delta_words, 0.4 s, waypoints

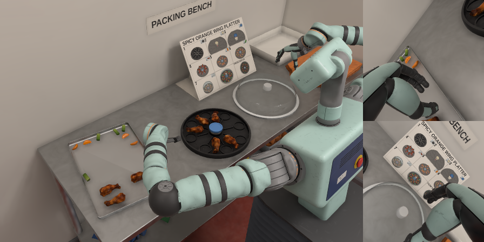R 448 782 1252, 0 100 0, -65 0 76, 81, tips 13 -10 103, 18 89 104, 3 90 105. L -120 949 876, 5 100 -7, 48 -9 -87, 29, tips 12 -19 104, 18 -61 105, 4 -61 105. Base. Camera 1024, -1 66 75, 100 1 0

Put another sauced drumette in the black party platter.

R right 0 tipaway 0 L left 35 down 12 near 40 cw 7 close 1t500499500i500500500m500500501 B500500500
